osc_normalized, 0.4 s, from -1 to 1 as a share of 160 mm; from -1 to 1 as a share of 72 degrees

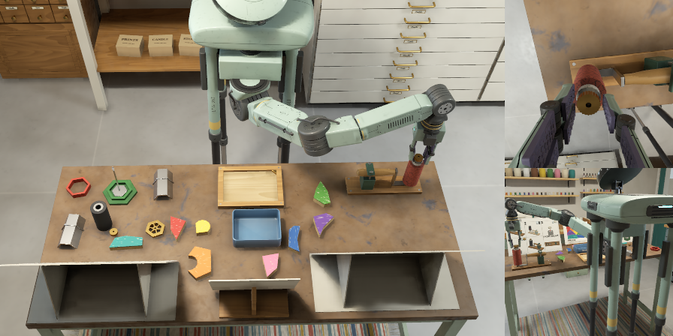R 435 545 164, 0 0 -100, -5 -100 0, 34. Base. Camera 1614 49 1551, -62 -2 -78, -4 100 1

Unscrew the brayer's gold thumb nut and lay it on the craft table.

[0.004, 0.004, -0.002, -0.002, -0.001, -0.648, 0.43, 0.000, 0.000, 0.000]
